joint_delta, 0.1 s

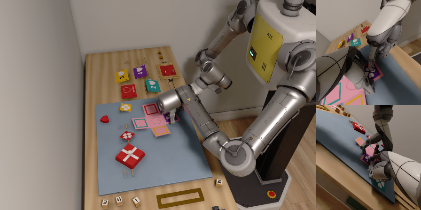R joints 20 25 -71 132 -15 -99 67, 419 -31 10, 11 2 -99, 98 14 11, 0, tips 27 85 102, 31 119 131, 6 44 70, -11 41 63. L joints 46 37 -59 114 73 -63 -11, 496 -3 18, -14 -1 -99, -6 100 0, 35, tips 14 -15 124, 16 -85 125, 7 -47 80, -11 -43 71. Torso joints 711. Base. Camera 720 895 942, -13 -72 -68, -98 18 0

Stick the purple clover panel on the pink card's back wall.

R501497498508499486496500t500500501i500494503m500500499r500500501 L508506507512508493510498t500499500i500499500m500499500r500500500 B500500500
